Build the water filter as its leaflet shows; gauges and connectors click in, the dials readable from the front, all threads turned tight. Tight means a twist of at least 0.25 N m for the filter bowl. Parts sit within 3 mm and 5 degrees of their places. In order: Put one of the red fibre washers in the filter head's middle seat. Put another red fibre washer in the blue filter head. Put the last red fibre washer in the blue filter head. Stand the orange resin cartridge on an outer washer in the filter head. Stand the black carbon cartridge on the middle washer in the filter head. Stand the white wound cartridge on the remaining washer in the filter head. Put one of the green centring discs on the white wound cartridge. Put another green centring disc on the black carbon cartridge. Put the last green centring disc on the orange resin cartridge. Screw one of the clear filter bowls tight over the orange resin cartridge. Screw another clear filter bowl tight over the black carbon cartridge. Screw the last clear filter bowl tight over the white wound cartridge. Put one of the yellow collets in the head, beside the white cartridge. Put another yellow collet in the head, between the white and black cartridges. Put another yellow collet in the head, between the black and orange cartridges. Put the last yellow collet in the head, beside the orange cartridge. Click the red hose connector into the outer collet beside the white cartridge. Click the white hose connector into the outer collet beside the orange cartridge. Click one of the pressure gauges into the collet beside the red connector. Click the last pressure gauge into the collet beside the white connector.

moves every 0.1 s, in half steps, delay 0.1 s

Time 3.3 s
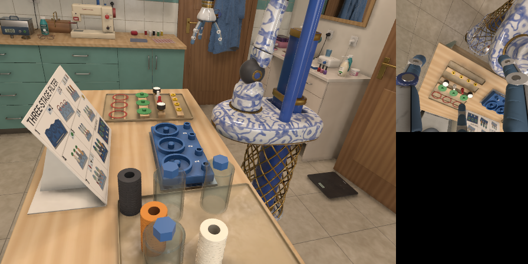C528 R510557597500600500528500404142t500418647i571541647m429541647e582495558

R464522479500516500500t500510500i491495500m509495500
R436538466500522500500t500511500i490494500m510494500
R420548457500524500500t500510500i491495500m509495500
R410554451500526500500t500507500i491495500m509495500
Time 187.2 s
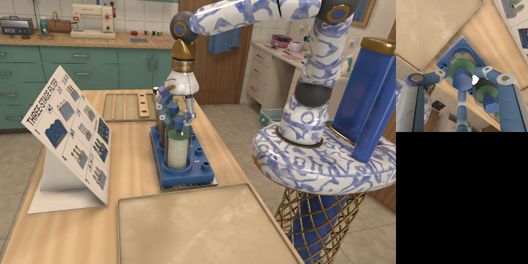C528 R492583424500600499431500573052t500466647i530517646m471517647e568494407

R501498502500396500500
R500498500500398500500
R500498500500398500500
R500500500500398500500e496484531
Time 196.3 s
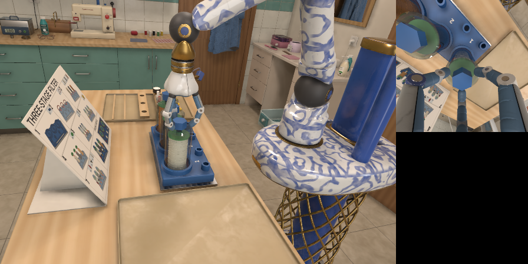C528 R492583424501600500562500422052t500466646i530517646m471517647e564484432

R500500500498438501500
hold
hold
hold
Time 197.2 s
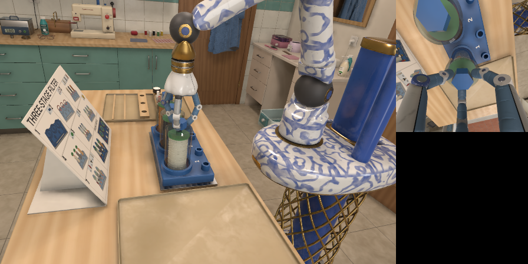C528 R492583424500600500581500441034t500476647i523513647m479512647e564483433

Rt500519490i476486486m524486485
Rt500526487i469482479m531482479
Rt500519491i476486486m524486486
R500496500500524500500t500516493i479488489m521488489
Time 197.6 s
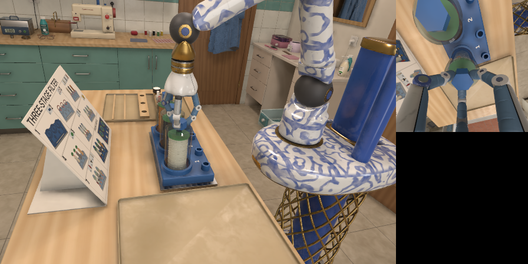C528 R492584424500600500581500441030t500477645i521512645m481511645e564483433

R500498500500566500500
R500498500500596500500m521487488
R502498499500606500500t500517492i476488487m522486487e506506477
R502498499500610500500t500520490i473486484m525485484
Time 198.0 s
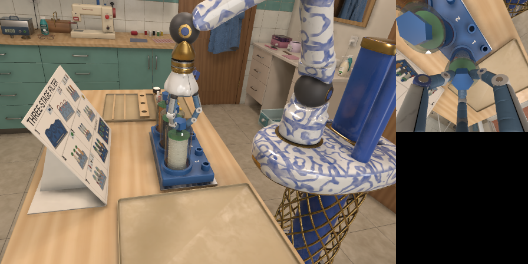C528 R492584424500600500542500409030t500477645i522512646m481511645e565484430

R502498499500610500500t500523489i471485482m528483482
R500498500499608498500t500524487i470484480m529483480
R502498499499608498500e503508471
R502498499500608500500
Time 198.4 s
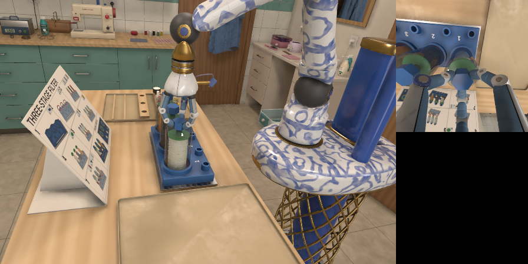C528 R492584424500600499463499407030t500477645i521512645m481511645e566485425

R501498497500608500500
R501498497499608498500
R501498497499608498500e503516464
R501498497500608500500
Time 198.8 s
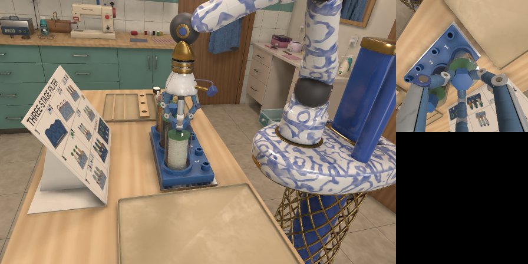C528 R492584424500600499407500462030t500477645i520512645m481511645e567488418

R501500497500608500500
R499500498500610500500
R499498498500608500500e503526455
R499500498499608498500
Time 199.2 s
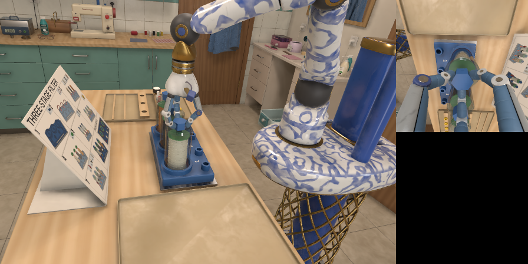C528 R492584424500600500409500542030t500477645i520512645m481511645e568492410

R499500498499606498500
R499500498500608500500
R499500498502608499500e500536454
R499498498502608499500
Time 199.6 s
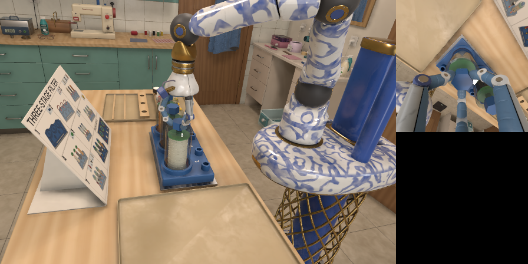C528 R492584424499600500466500594030t500478645i520512645m481511645e567499401

R499498498500608500500
R499500498500608500500e495540462
R499500498500610500500
R499500498500610500500
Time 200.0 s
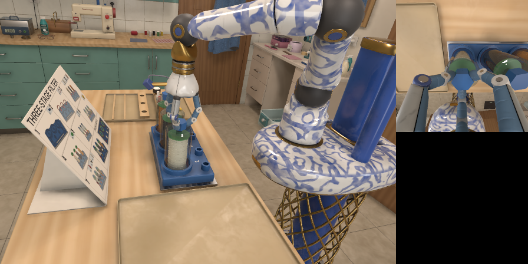C528 R492584424500600500545500589030t500478645i520512645m481511645e567507393

R500498500499606498500e491542471
R500498500499584498500
R500498500500542500500
hold
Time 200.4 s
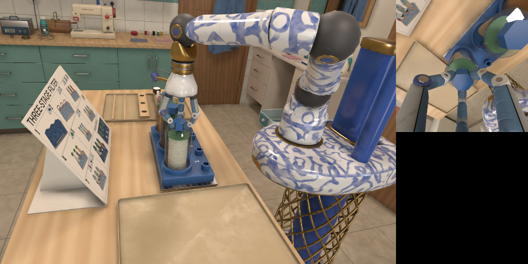C528 R492584424500600500591500542030t500478645i521512645m481511645e565514388

hold
hold
hold
R500498500500498500500t500512495i484491492m516491492
R500498500500494500500t500501500i499500500m501500500
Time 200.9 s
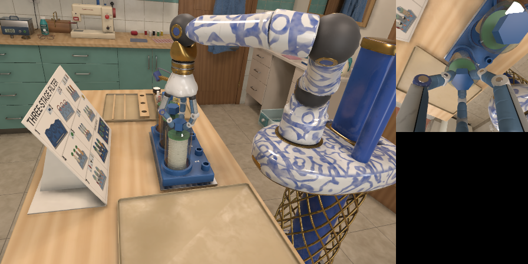C528 R492584424500600500591500541030t500478645i521512645m481511645e565514388

R500498500500492500500t500499500i501500500m499500500
R500500500500488500500t500499500i501500500m499501500
R500500500500478500500t500498500i501500500m499501500
R500500500500462500500t500498500i502500500m499501500
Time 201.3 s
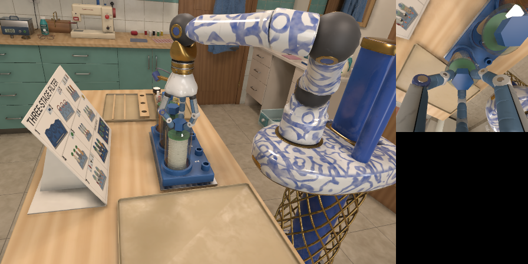C528 R492584424500600500588500548034t500475646i523514646m478512646e565512389

R501500502500430500500t500492500i506503500m493505500e506476515
R501500502500402500500i508504500m493504500
R500498500498390501500i506503500
R500498500498388501500t500497501i502501501e508460536
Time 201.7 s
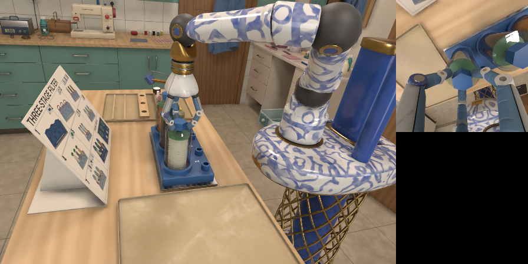C528 R492584424500600500548500588048t500468646i529517646m473516646e566505395

R501498502500388500500
R500498500501388502500
R500498500498386501500e503462539
R500500500498388501500
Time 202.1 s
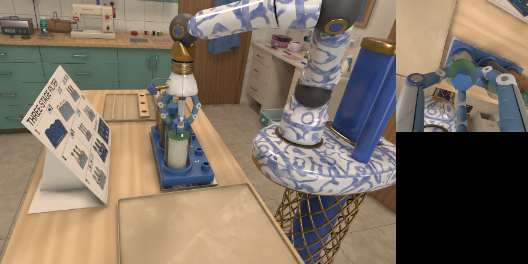C528 R492584424500600500467500594052t500466647i530517647m471517646e567497403

R498500501500388500500
R500498500500388500500
R500498500498386501500e499474541
R500500500498388501500
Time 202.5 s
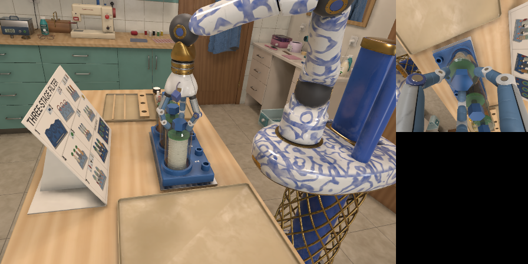C528 R492584424500600499408500538052t500466647i530517647m471517646e567491412

R500500500500390500500
R500498500500396500500
R500498500500434500500
hold
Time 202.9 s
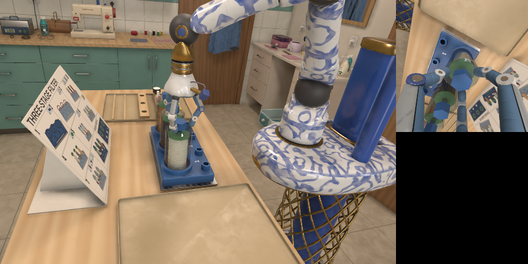C528 R492584424500600499407500463052t500466647i530517647m471517646e566487420

hold
R500500500500500500500
hold
hold
Rt500503500i497498500m502499501
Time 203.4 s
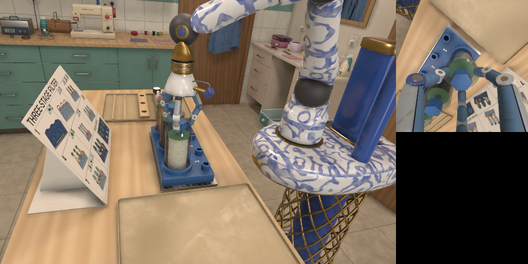C528 R492584423500600500409500459051t500466647i530517647m471517646e566487420

Rt500509500i492495500m506496501
Rt500512500i489494500m510494501
Rt500504499i494497498m505497498
Rt500512496i484491493m516491493
Rt500520490i476486485m525486485
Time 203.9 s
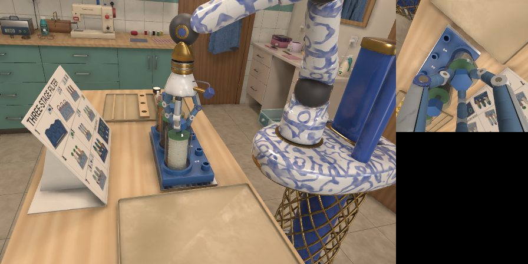C528 R492584424500600500409500459034t500474647i521512646m478513647e566487420

R500498500500508500500t500526487i471483481m530483481
R500498500500542500500t500519491i478487487m523487487e504508482
R500498500500576500500t500517492i480489489m520487489
R500498500500594500500t500518491i478488487m521486487
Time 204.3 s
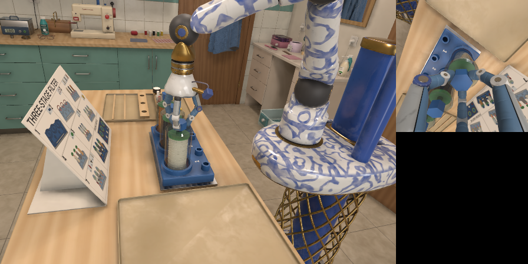C528 R492584424500600500402500479030t500476646i519511645m480512646e566489417

R500498500500600500500t500521490i475486485m525484485e505518463
R500498500500598500500t500524488i472484482m528483482
R502498499500598500500t500525487i471484481m529482481
R502498499500598500500e503526460
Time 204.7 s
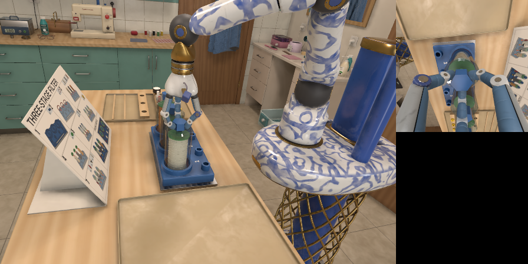C528 R492584424500600499413500549030t500477646i519511645m480512646e567493409

R502498499502598499500t500524487
R502498499502598499500
R502498499500598500500
R502498499500600500500e498534462
